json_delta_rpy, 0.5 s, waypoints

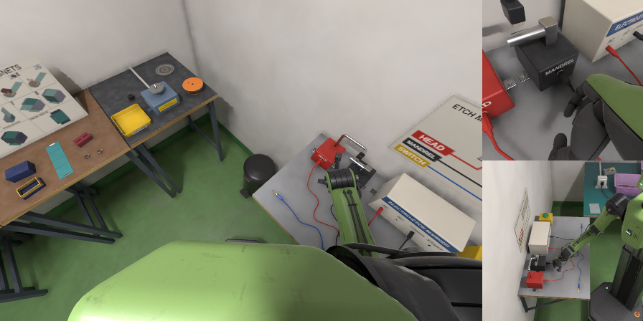R 410 -337 53, 38 24 -89, -19 -92 -33, 16, tips 17 25 106, 17 69 108, 7 43 74, -10 41 66. Base. Camera 116 3 763, 48 2 -87, 4 -100 0

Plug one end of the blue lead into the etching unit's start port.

{"arm": {"position": {"x": -17.3, "y": 76.4, "z": -7.1}, "rotation": {"roll": -4.5, "pitch": -5.1, "yaw": 33.1}, "thumb": {"thumb_x": 0.1, "thumb_y": -0.6, "thumb_z": 0.6}, "index": {"index_x": -0.3, "index_y": 0.6, "index_z": -0.4}, "middle": {"middle_x": 0.0, "middle_y": 0.0, "middle_z": 0.1}, "ring": {"ring_x": 0.0, "ring_y": -0.2, "ring_z": -0.2}}}
